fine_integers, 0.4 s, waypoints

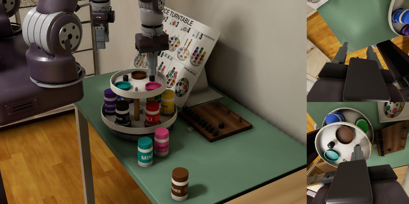R 421 -86 185, 0 0 -100, 95 -32 0, 0. L 410 198 200, 1 0 -100, -67 -74 0, 60. Base. Camera -275 -1000 704, 53 69 -48, 79 -61 0
42055,-8555,18453,25438,18342,5,0,41029,19751,20034,-29311,11262,-94,5963,0,0,0

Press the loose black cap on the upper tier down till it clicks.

42015,-8597,17451,25438,18347,7,28,40993,19756,20051,-29305,11259,-90,5963,7,5,1
